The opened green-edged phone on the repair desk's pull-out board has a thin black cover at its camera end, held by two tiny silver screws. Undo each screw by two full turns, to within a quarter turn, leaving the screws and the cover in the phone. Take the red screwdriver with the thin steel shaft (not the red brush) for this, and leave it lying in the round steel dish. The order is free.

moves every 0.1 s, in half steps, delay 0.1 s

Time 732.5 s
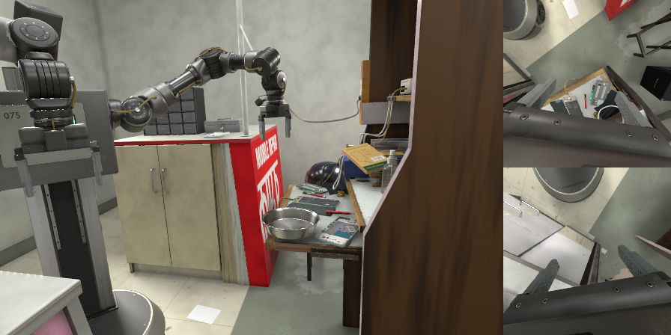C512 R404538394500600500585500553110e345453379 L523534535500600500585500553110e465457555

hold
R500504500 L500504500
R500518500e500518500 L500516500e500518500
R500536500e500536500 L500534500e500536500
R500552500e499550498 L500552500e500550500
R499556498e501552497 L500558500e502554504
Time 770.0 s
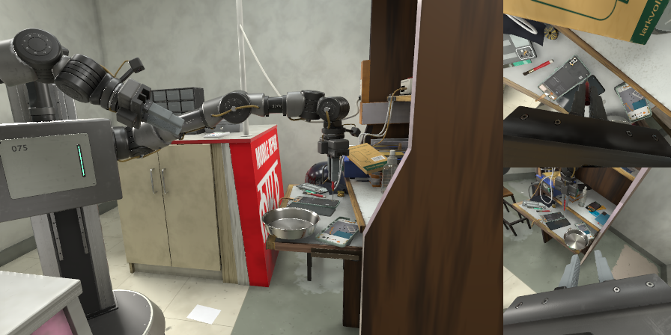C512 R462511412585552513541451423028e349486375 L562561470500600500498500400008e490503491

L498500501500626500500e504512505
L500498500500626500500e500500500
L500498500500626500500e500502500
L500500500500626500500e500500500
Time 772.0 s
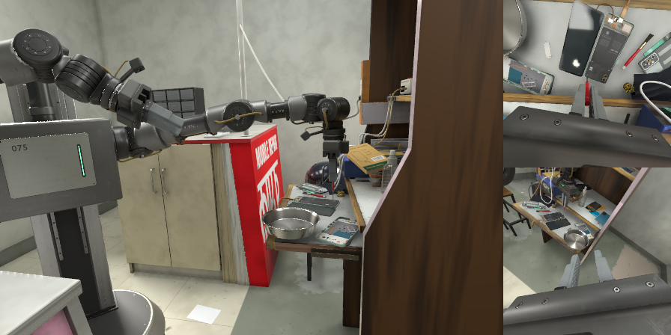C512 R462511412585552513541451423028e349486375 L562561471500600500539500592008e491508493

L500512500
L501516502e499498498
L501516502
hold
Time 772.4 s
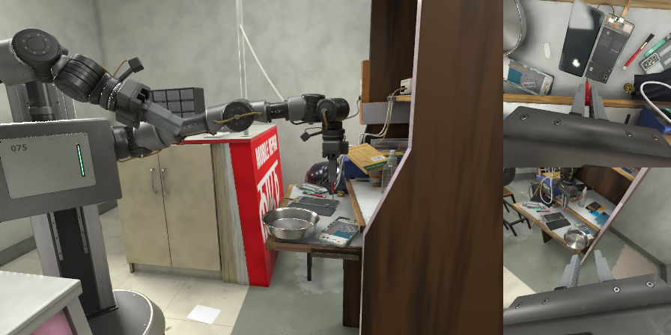C512 R461511412585551513541451423028e349486375 L562562471501600499539500592008e491508493

L503516501501500502500
hold
hold
L501504502
L501494502
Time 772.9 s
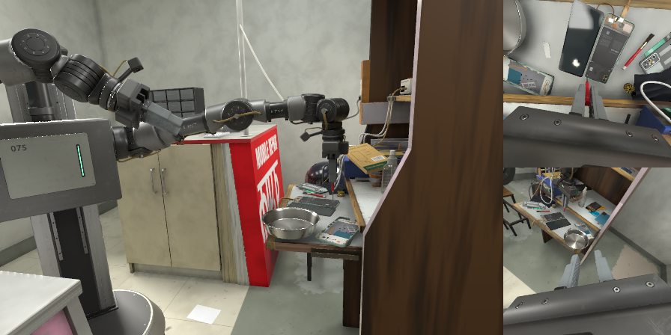C512 R461511412585551513541451423028e349486375 L562562471501600500539500592008e491507492

L501494502
hold
hold
L499500498
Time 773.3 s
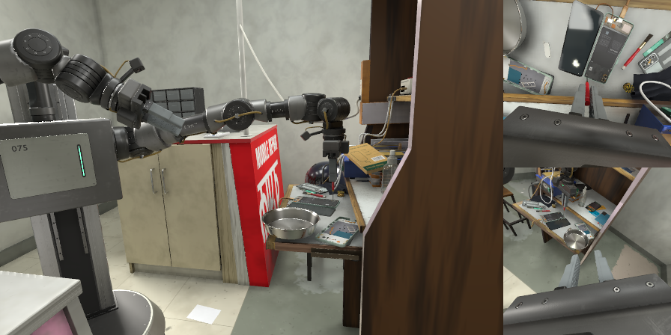C512 R462511412585552513541451423028e349486375 L562561471500600500539500592008e491507492

hold
L500506500
L500510500
L498516501
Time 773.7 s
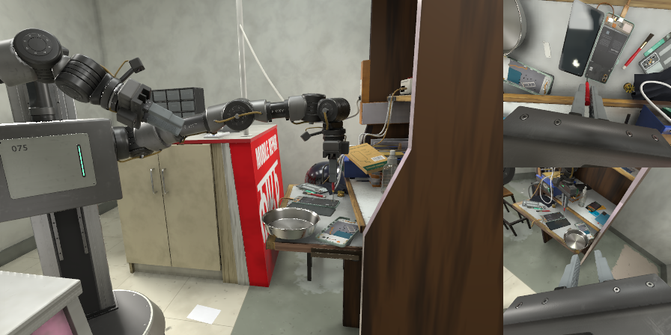C512 R462511412585552513541451423028e349486375 L562562471500600500539500592008e491507492

hold
L501516502
hold
hold
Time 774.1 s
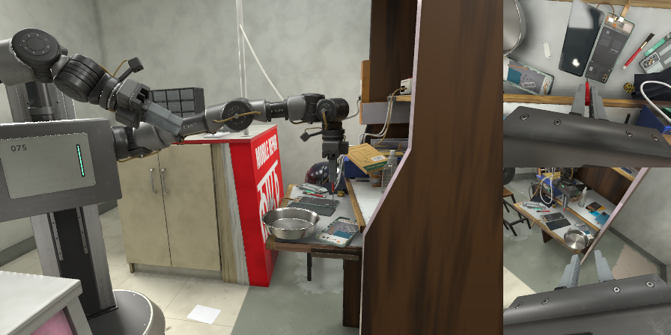C512 R461511412585551513541451423028e349486375 L562562471501600500539500592008e491507492

hold
L501504502
L501494502
hold
L498496501
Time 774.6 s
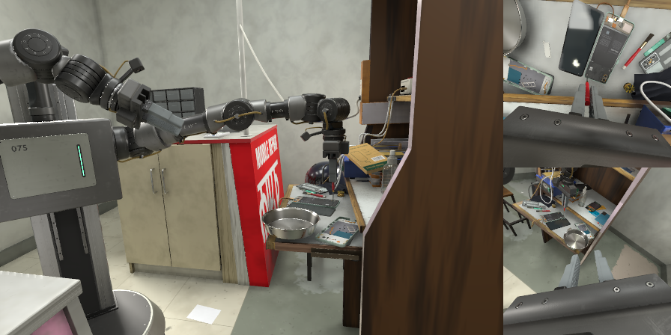C512 R462511412585552513541452423028e349487375 L562562471500600500539500592008e491507492

hold
hold
L500502500
L500506500
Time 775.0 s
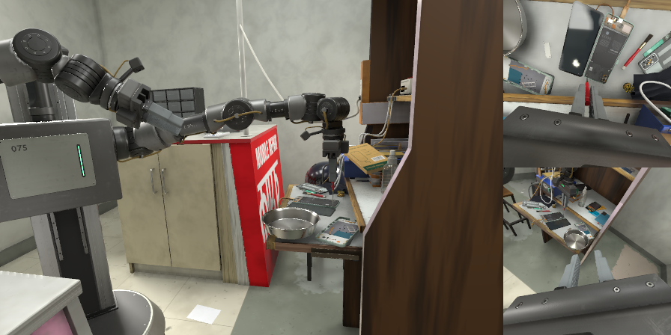C512 R462511412585551513541451423028e349486375 L562561471500600500539500592008e491507492

L500512500
L498516501
hold
L501516502
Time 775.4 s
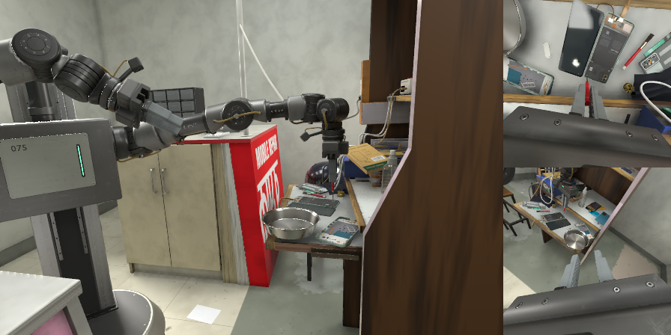C512 R461510412585551513541451423028e349486375 L562562471501600500539500592008e491507492

hold
hold
hold
L501516502501472502500
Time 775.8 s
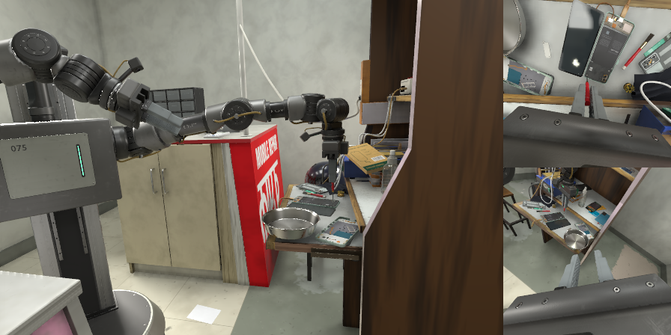C512 R461511412585551513541451423028e349486375 L562562471501600500539500592008e491507492

L501516502501440502500
L501516502501406502500
L501516502499388503500
L501516502499376503500
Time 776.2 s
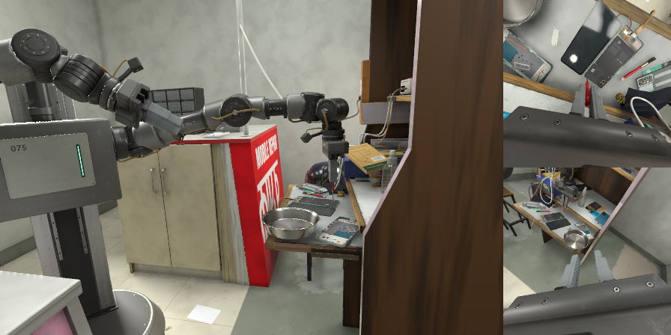C512 R461511412585551513541451423028e349486375 L562562471501600500498500600008e490504491

L501516502499374503500
L501516502501372502500
L501516502501372502500
L501516502501372502500
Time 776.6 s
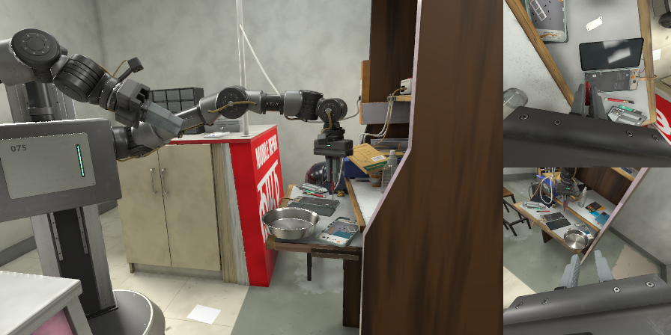C512 R461511412585551513541451423028e349486375 L562562470501600500426501567008e488497488

L501516502499372503500
L501516502499372503500
L501516502501372502500
L501516502501372502500
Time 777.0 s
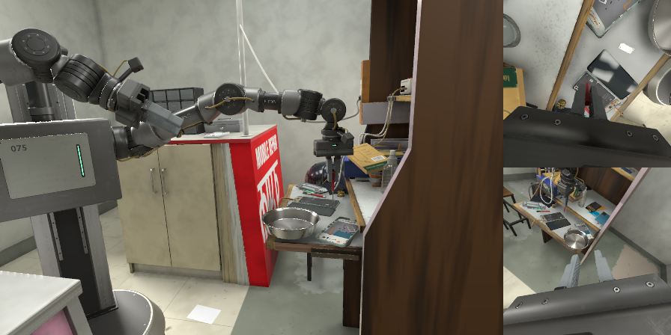C512 R461511412585551513541451423028e349486375 L562562470501600500401501490008e487495487

L501516502501372502500
L502516504499372503500
L499516503499372503500
L499516503501372502500
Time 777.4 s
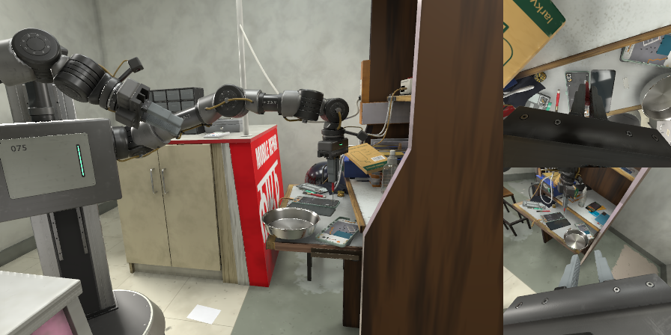C512 R461511412585551513541451423028e349486375 L562562471501600499449500414008e487498484

L499516503501372502500e503514492
L499516503501374502500e501506497
L499516503499374503500e502502504
L501516502499372503500e503508501
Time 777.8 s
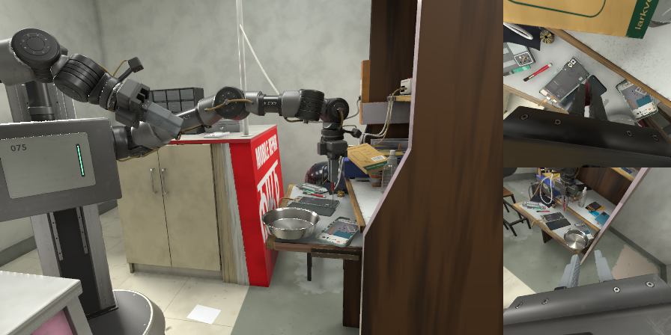C512 R461511412585551513541451423028e349486375 L562562471502600500529499404008e487499483

L501516502500370504500e499508498
L501516502502372504500e502506499
L499516503501374502500e502506499
L499516503501372502500e502506499
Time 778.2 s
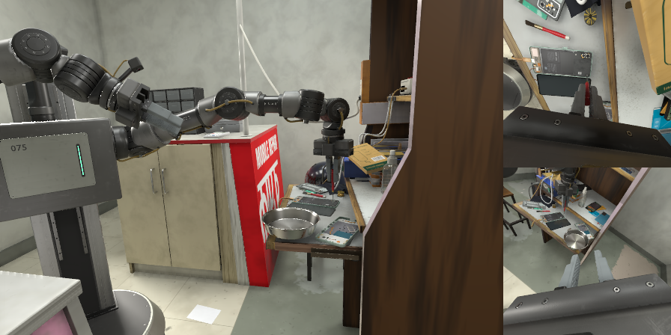C512 R461511412585551513541451423028e349486375 L562562471501600500585499448008e487499483

L499516503499372503500e503508501
L501516502499372503500e503506501
L501516502499372503500e500506500
L500516500501372502500e502506499
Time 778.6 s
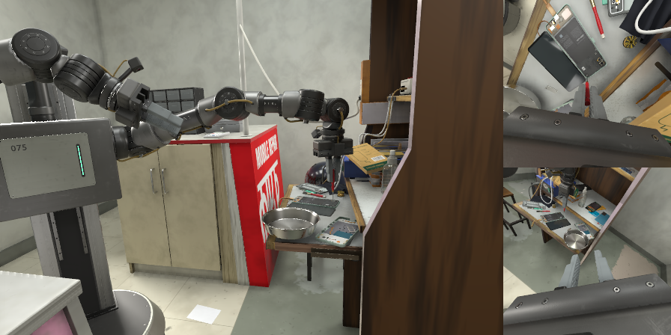C512 R461510412585551513541451423028e349486375 L562562471501600500596499528008e487499483

L500516500501376502500e503506501
L501516502501392502500e501508497
L501516502499414503500e504514498
L501518502499446503500
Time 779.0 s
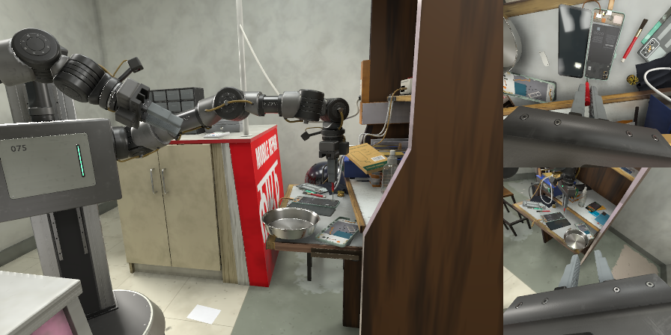C512 R461511412585551513541451423028e349486375 L562562471501600500550499586008e487499483

hold
hold
hold
L501502502
L501488502501504502500
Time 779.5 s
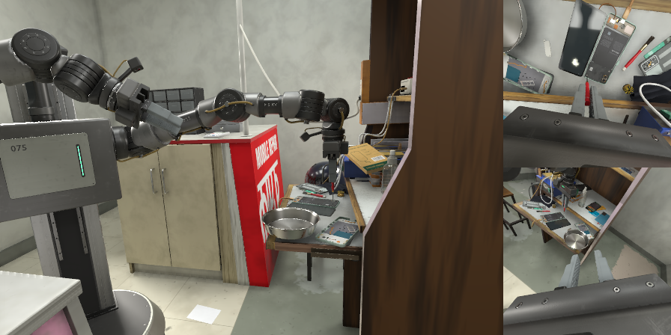C512 R461511412585551513541451423028e349486375 L562562471501600500536500593008e487501482

L500486500501522502500
L497486499500548500500
L496492500500580500500
L498498501500606500500
